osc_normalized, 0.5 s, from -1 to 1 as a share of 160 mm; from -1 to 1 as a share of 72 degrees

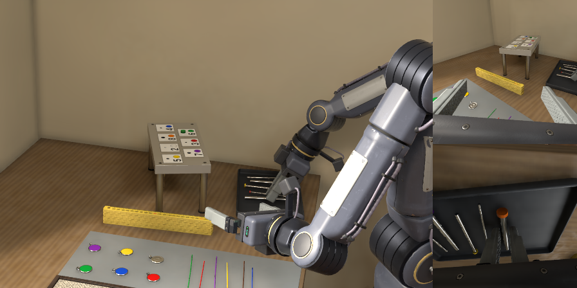R 483 93 23, 32 31 -89, -70 72 0, 13. L 316 375 140, 97 -17 -17, -20 -97 -15, 110. Camera -488 1219 760, 66 -64 -39, -68 -73 6

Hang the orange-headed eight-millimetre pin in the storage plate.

[0.001, 0.000, -0.020, 0.000, 0.000, 0.000, 1.00, 0.000, 0.000, 0.000, 0.000, 0.000, 0.000, -1.00]
